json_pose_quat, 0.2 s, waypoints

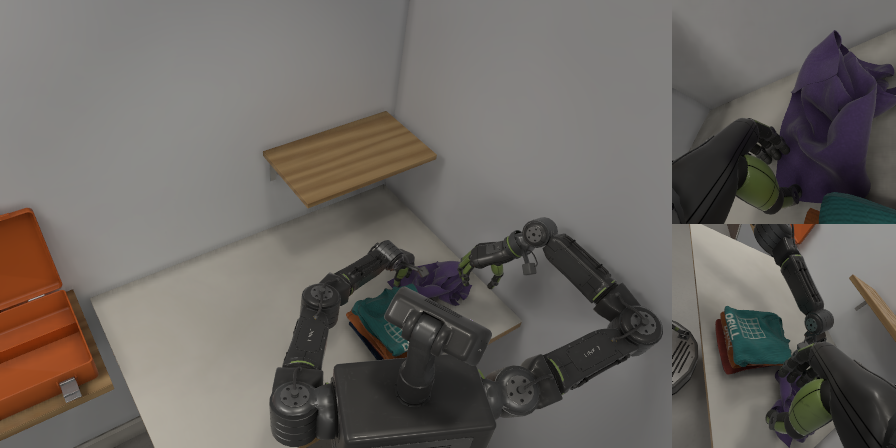R 412 -290 224, 0 -1 -100, 34 94 -1, 46, tips 14 17 125, 21 77 125, 4 77 125, -13 78 122, -28 80 109. L 614 -155 16, 0 -1 -100, -79 61 0, 42, tips 15 -18 125, 21 -76 126, 4 -76 125, -13 -76 122, -27 -78 110. Base. Camera -563 269 1429, 71 -13 -70, -13 -99 5
{"right": {"position": [0.412, -0.290, 0.224], "rotation": [0.000, -0.174, -0.985, 0.004], "gripper": 0.046, "thumb": [0.014, 0.017, 0.125], "index": [0.021, 0.077, 0.125], "middle": [0.004, 0.077, 0.125], "ring": [-0.013, 0.078, 0.122], "little": [-0.028, 0.080, 0.109]}, "left": {"position": [0.614, -0.155, 0.016], "rotation": [0.004, 0.442, -0.897, 0.004], "gripper": 0.042, "thumb": [0.015, -0.018, 0.125], "index": [0.021, -0.076, 0.126], "middle": [0.004, -0.076, 0.125], "ring": [-0.013, -0.076, 0.122], "little": [-0.027, -0.078, 0.110]}, "base": [0.000, 0.000, 0.000]}

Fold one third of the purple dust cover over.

{"right": {"position": [0.412, -0.289, 0.224], "rotation": [0.001, -0.174, -0.985, 0.004], "gripper": 0.045, "little": [-0.028, 0.079, 0.109]}, "left": {"position": [0.614, -0.154, 0.011], "rotation": [0.001, 0.448, -0.894, 0.002], "gripper": 0.013, "thumb": [0.016, -0.040, 0.120], "index": [0.021, -0.063, 0.123], "middle": [0.004, -0.069, 0.124], "ring": [-0.013, -0.068, 0.122], "little": [-0.027, -0.070, 0.110]}}
